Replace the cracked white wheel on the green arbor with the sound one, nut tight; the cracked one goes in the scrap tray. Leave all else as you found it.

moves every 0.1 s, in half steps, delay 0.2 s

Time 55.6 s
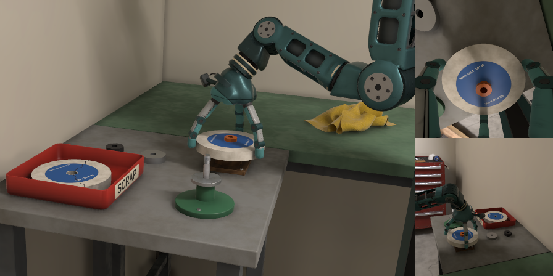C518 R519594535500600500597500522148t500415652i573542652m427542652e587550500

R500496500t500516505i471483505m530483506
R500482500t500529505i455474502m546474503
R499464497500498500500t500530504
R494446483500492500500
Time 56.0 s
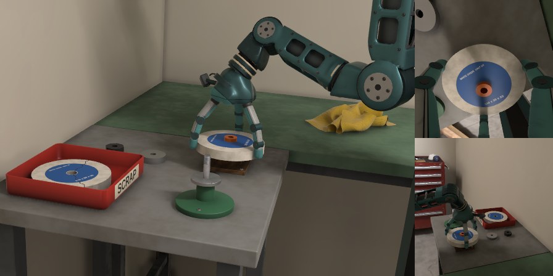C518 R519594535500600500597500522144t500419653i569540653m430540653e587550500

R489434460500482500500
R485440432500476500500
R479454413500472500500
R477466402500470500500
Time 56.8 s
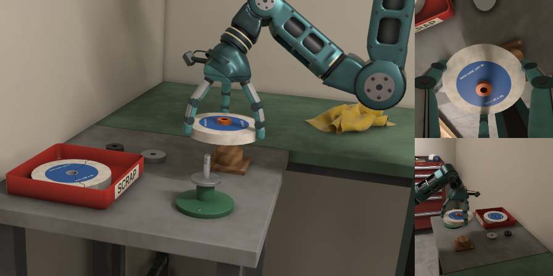C518 R513577512500600501587499549143t500420653i568540653m431540653e584550503

R478490409498468499500
R481496425499470502500
R486502441499472502500
R490506464497474501500
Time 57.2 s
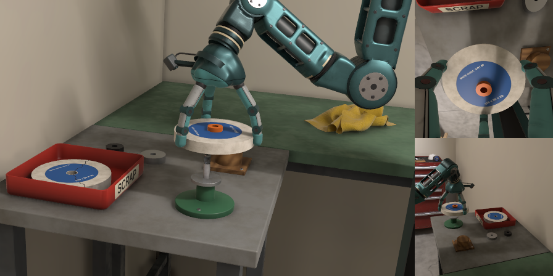C518 R508575491501600501573499569142t500420653i568540653m431540653e578550503

R496508482498478499500i458475502m543474502
R500504496498488499500i458475502m542474502
R500498500i458475502m542474502
R500494500499500502500i458475502m542474502
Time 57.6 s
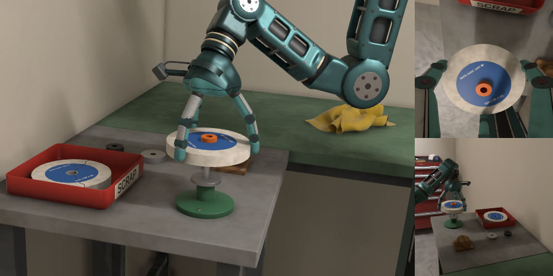C518 R506577482500600500558499581142t500420653i568540653m431540653e574550503

R500494500i458475502m542474502
R502496501i458475502m542474502
R502502501i458474502m542473502
R502506501i458474502m542473502
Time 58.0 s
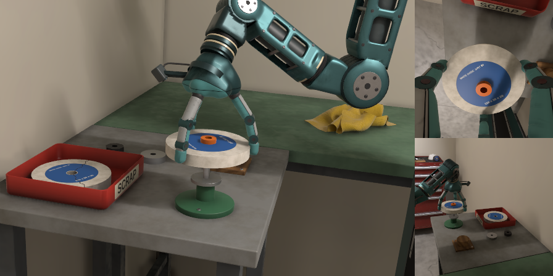C518 R505578482500600500557500582142t500420653i568540653m431540653e574550503

R502508501i458474502m542473502
R499506502i458474502m542473502
R502502501i458474502m542473502
R503500499i458474502m542473502
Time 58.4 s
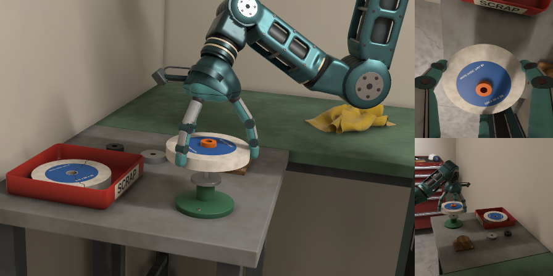C518 R506580482500600500557500582142t500420653i568540653m431540653e575550503

Ri458474502m542473502
R501498498i458474502m542473502
R500498500i458474502m542473502
R502500501i458474502m541473502
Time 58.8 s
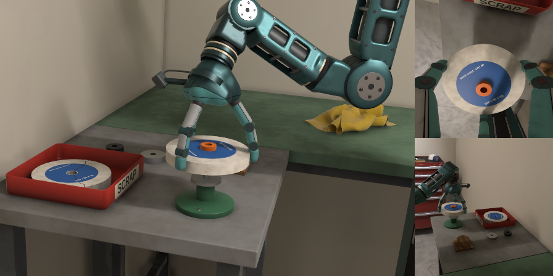C518 R506581482500600500557500582142t500420653i568540653m431540653e576550503

Ri458474502m541473502
Ri458474502m541473502
Ri458474502m541472502
Ri458474502m541472502
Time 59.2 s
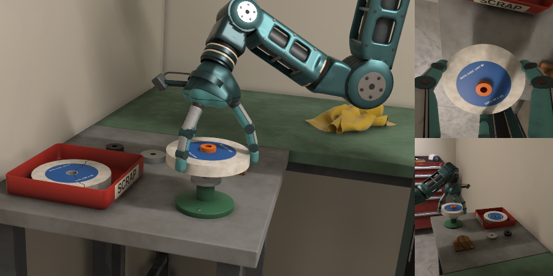C518 R506582482500600500557500582142t500420653i568540653m431540653e576550503

R500498500i458474502m541472502
R500508500i458474502m541472502
R499522502i458474502m541472502
R501528503i458473502m541472502
R502532501t500521504i468480504m531479504
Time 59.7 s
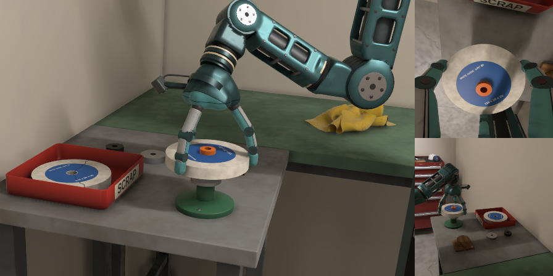C518 R506583482500600500557500582142t500420653i568540653m431540653e577550503

R500524500t500507502i489493503m510493503
R500512500t500499500i501500500m499500500
Rt500499500i501501500
Rt500499500i501501500m499501500
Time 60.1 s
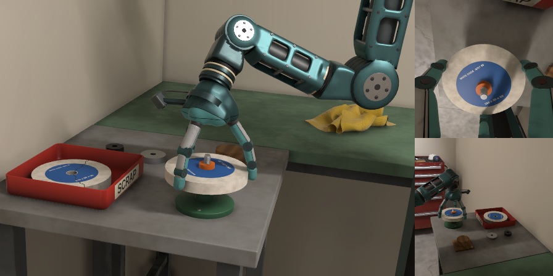C518 R505590482500600500557500582144t500419653i569540653m430540653e579550503

Rt500499500i501501500m499501500
Rt500495498i504502498m496502498
Rt500493497i506503497m494503497
Rt500495497m496503497
Rm498501499
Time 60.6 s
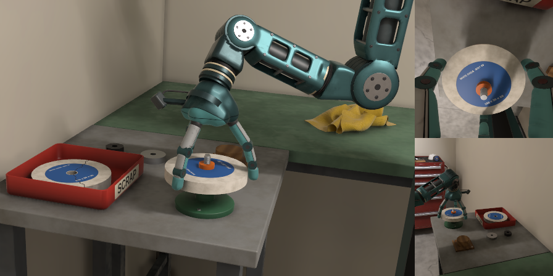C518 R505590482500600500557500582148t500415652i573542652m426543652e579550503

hold
R500494500
R500488500
R500474500
R502460501t500503502i499500501m501499501
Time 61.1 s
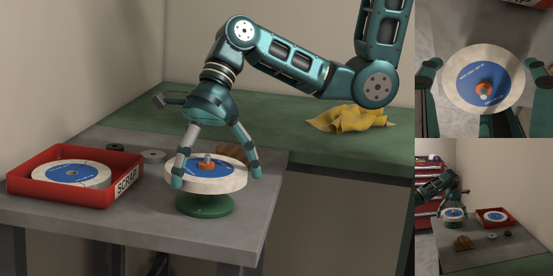C518 R505589482500600500557500582148t500411649i577544650m423544650e579550503

R496448511500504500500t500509503i494497503m506496503
R485442529500512500500t500513503i490494503m510494503
R472450553501518498500i490494502m510494502
R462468573501520498500t500505500i490494500m510494500
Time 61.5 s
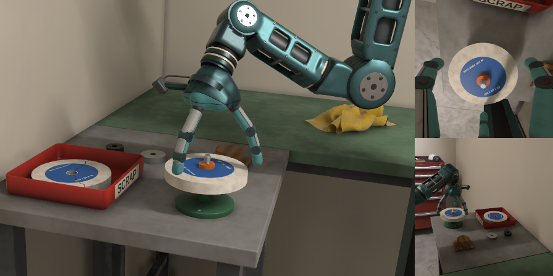C518 R505580484499600500559500581148t500417652i574543651m426543652e575550503

R455486586500522500500i490494500m509495500
R454496590500524500500t500505500i490494500m509495500
R454504590500526500500t500508500i490494500m510494500
R455510588502526501500t500509500i490494500m510494500
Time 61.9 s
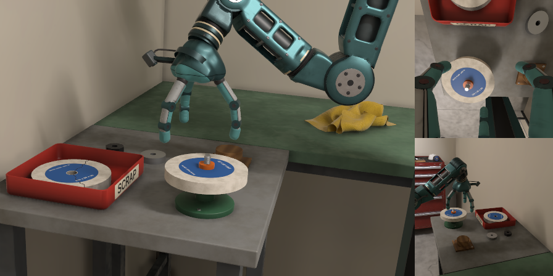C518 R498574497500600500569500572130t500424652i562536653m438536653e568549505

R455516588502526501500t500508500i490494500m509495500
R455522588502526501500t500508500i490494500m510494500
R456532584502528501500t500508500i490494500m510494500
R460542579502528501500t500509500i490494500m510494500
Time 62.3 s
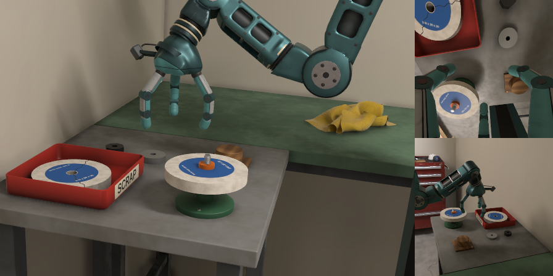C518 R488576516500600499582500558105t500434653i550529653m449529653e560547510

R466552568500526500500t500509500i496498500m504498500
R471562555502524501500t500509500i496498500m504497500
R480562535502524501500t500509500
R491556518501522503500t500501500i497498500m503498500
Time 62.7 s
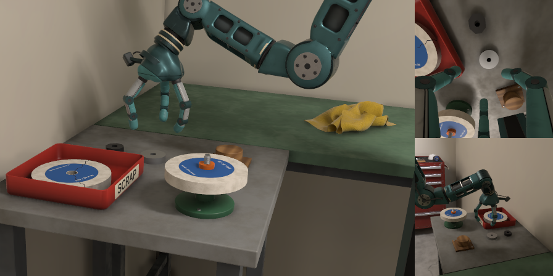C518 R480585533501600499591500540082t500445653i539523653m460523653e554544516

R496540505501520503500t500509499i486492497m515492497
R499526502502518501500t500504500i499500500m501500500
R498512499t500505500
R500506500500504500500
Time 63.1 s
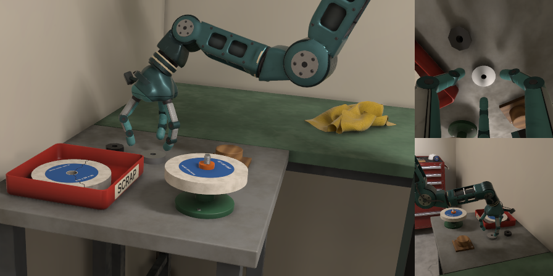C518 R477596539500600500597500525070t500452652i535520652m465520652e554544516

hold
hold
R501508498500496500500
R503520499500494500500
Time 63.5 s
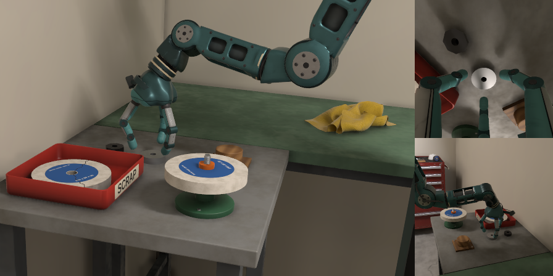C518 R477598539500600500598500520069t500457652i537521653m463521653e554544516

R502526501
R500524500500498500500t500503500i497498500m503498500
R500518500t500508500i493496500m508496500
R500510500t500512500i490494500m510494500
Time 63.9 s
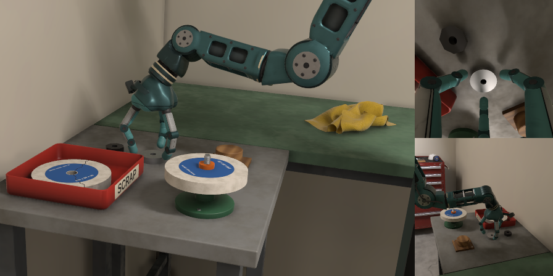C518 R477602539501600500597500522069t500457652i537521653m463521653e554544516

R500504500t500504499i495497498m506497498
Rt500513496i483490494m517490494
Rt500522491i473484486m528484486
Rt500528488i467481482m533481482
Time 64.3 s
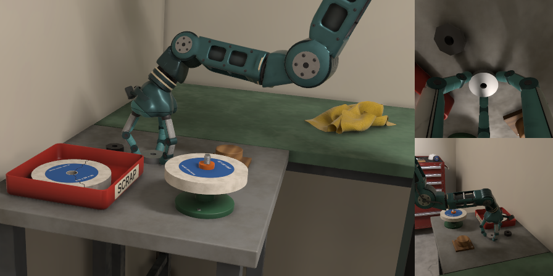C518 R477604539500600500597500523052t500465653i530517653m470517653e554544516

R500498500
R500488500
R501474498500498500500t500526489i470482483m530482483
R506450485502492501500
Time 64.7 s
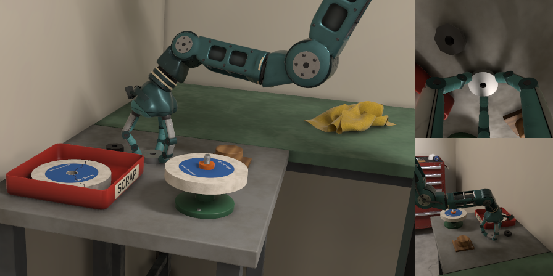C518 R477604539500600500597500523047t500467651i527516651m473515651e554544516

R516434468502486501500
R529432445500480500500t500525490i471482484m529483484
R537440429498476499500
R543452418498474499500
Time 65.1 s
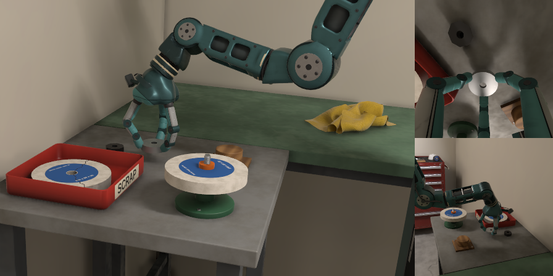C518 R478595536500600501596500528047t500467651i527516651m473515651e556545514

R545460414500474500500
R546468410500472500500i472482485m528483484
R544472410499470497500
R546474410499470497500
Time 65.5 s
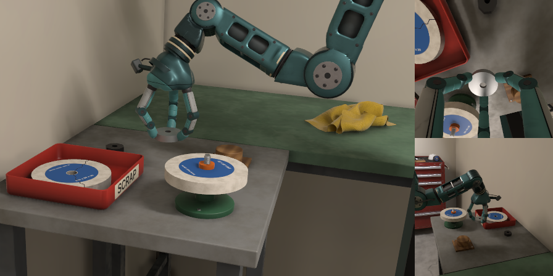C518 R487584519499600500589500545047t500467651i527516651m473515651e563548509

R546476410498470499500t500524490i472482485m528483485
R545480412498472499500i472482485m528483485
R541482417498474499500i472482485m528483485
R535490430498474499500i472482485m528482485
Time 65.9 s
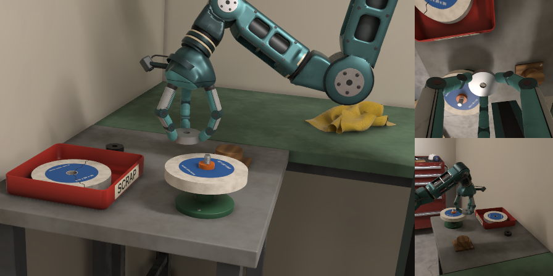C518 R498578498500600500575500566047t500467651i527516651m473515651e571549504

R527498446498476499500i472482485m528482484
R517506466500478500500i472482485m528482484
R509508482500482500500i472482485m528482485
R503506493498490499500i472482485m528482485
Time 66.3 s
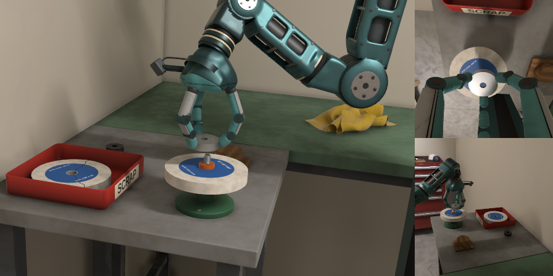C518 R505576485500600500564500577047t500467651i527516651m473515651e574550503

R501502498498496499500i472482484m528482484
Ri472482485m528482484
Ri472481485m528482484
Ri472481485m528482484
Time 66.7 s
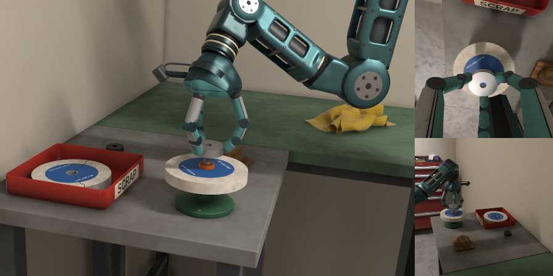C518 R506578482500600500557500582047t500467651i527516651m473515651e575550503

R499502502i472481484m528482484
R501506503i472481484m527482484
R501506503i473481485m527482485
R499504502i473481485m527482485
R500502500i473481484m527481484
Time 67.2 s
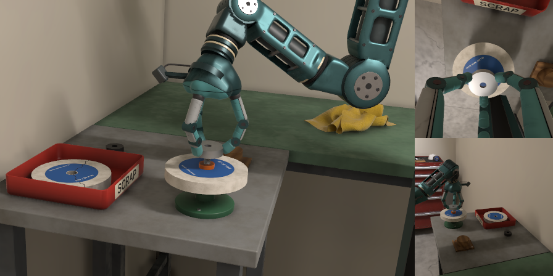C518 R506578482500600500557500582047t500467651i527516651m473515651e575550503

R503502499i473481484m527481484
Ri473481485m527481485
R501500498i473481485m527481485
R498502499i473481484m527481484
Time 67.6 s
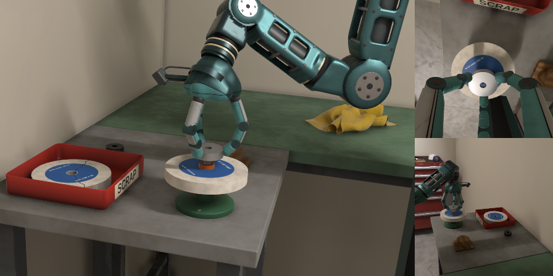C518 R506579483500600500557500582047t500467651i527516651m473515651e576550503

R499506502i473481484m527481484
R499504502i473480485m527481485
Ri473480485m527481485
Ri473480484m527481484
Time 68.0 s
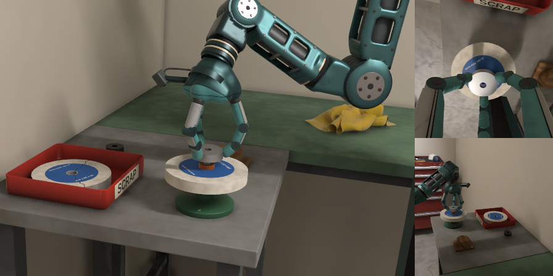C518 R506580483500600500557500582047t500467651i527516651m473515651e576550503

Ri473480484m527481484
R500500500i473480485m527481485
R500506500i473480485m527481485
R501512498i473480485m527481485
R501518498i473480484m527481484
R500518500t500519494i479485490m521485490
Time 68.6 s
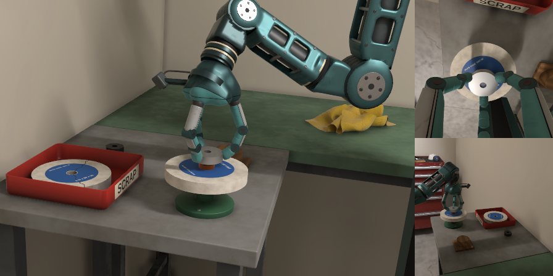C518 R506581483500600500557500582047t500467651i527516651m473515651e576550503

R500514500t500506498i493494497m507495497
R500508500t500499500i501500500m499500500
Rt500499500
Rt500499500i501501500m499501500
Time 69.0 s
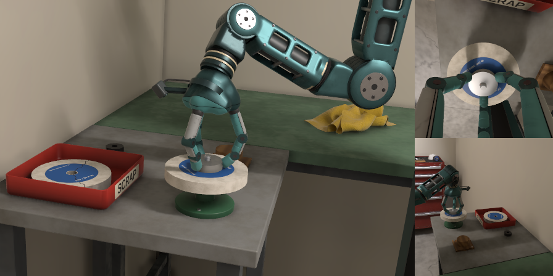C518 R506585482500600500557500582048t500466652i528516652m472516652e577550503

Rt500498500i501501500m499501500
Rt500494500i505503500m494503500
Rt500492500i507504500m493504500
Rt500494500
R500498500t500498500
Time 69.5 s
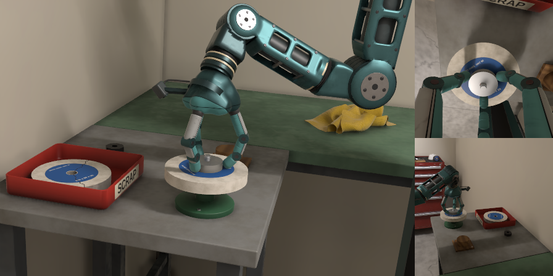C518 R506585482500600500557500582058t500461652i532518652m468518652e578550503

R500490500t500500501i501501501
R500478500
R500468500
R497462503t500502500i498499500m502499500
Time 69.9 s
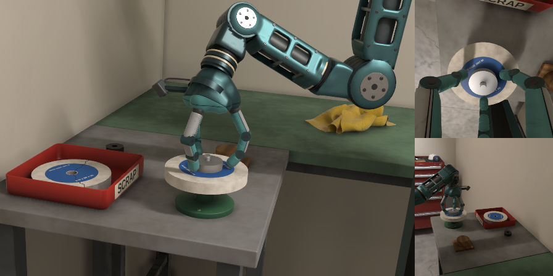C518 R506583482500600500557500582068t500457652i537521652m464521652e577550503

R486466516500506500500t500505500i495497500m504498501
R472478534500514500500t500505500
R452494559501518498500t500501500i499499500m501500500
R437504577501520498500t500507499i492495498m508495498
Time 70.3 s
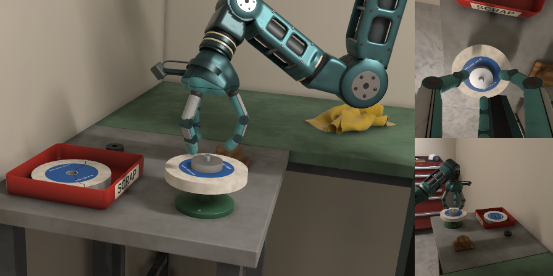C518 R504576485499600500559501581062t500460653i534520653m466520652e574550503

R430512585500522500500t500502500i499499500m502499500
R428516584500524500500t500505499i494496499m506497499
R430518585502526501500t500498501i502501501m498501501
R431518583502526501500t500498500
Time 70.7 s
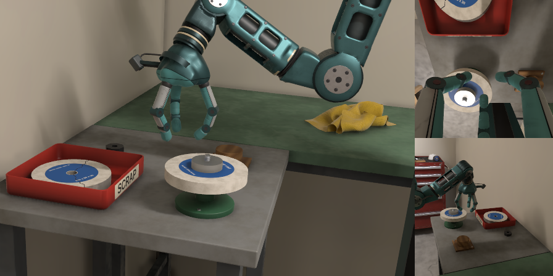C518 R491578501501600499571500570052t500465652i529517652m470517652e564548505

R431520583501526503500
R430522585501528503500i502501500
R432524586502528501500
R433528584502526501500
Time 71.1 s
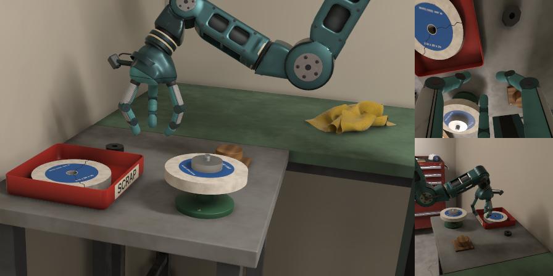C518 R476582519500600499583500555055t500463652i530518653m469518653e552544511

R434532580501526503500
R439536573501524503500
R451538558502522501500
R463538542502522501500
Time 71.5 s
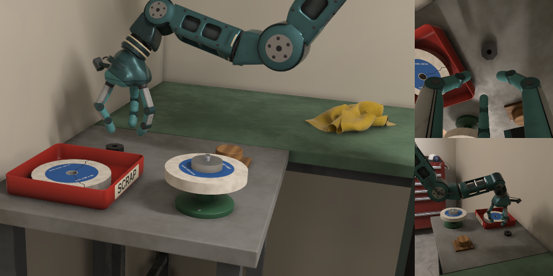C518 R462588537501600499593500538056t500463652i531518653m469518653e540538519

R478532524501520503500
R490522509501516503500
R499512502
R501504498502504501500
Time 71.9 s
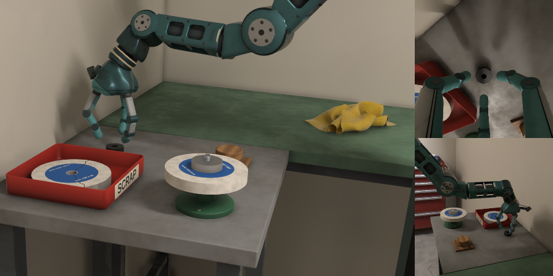C518 R455596545501600499597500524056t500463652i531518653m469518653e533531524

hold
hold
R497514501500496500500
R497526501500492500500
